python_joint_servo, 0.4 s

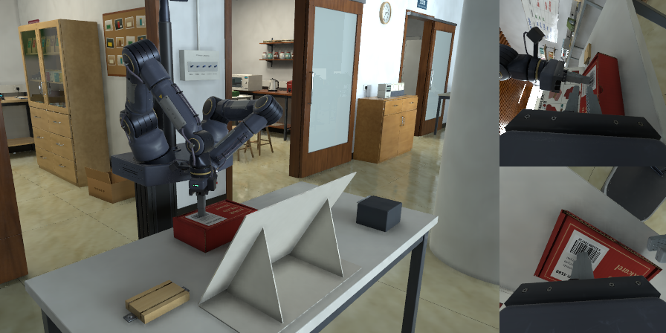R joints 7 43 1 101 -34 38 -15, 471 -244 83, 0 0 -100, -58 81 1, 0. L joints -9 87 24 120 -16 -80 52, 386 -174 118, 67 -72 -18, -26 0 -97, 13. Torso joints 580. Base. Camera 1352 -969 538, -66 71 -26, 73 68 1
right.servo_j([0.129, 0.751, 0.014, 1.771, -0.594, 0.666, -0.256])
right.gripper.move(0.000)
left.servo_j([-0.158, 1.516, 0.426, 2.095, -0.281, -1.399, 0.911])
left.gripper.move(0.013)
torso.move(0.580)
base.move(0.000, 0.000, 0.000)

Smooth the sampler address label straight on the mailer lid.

right.servo_j([0.120, 0.722, -0.013, 1.866, -0.620, 0.600, -0.224])
left.servo_j([-0.158, 1.516, 0.426, 2.096, -0.280, -1.399, 0.911])
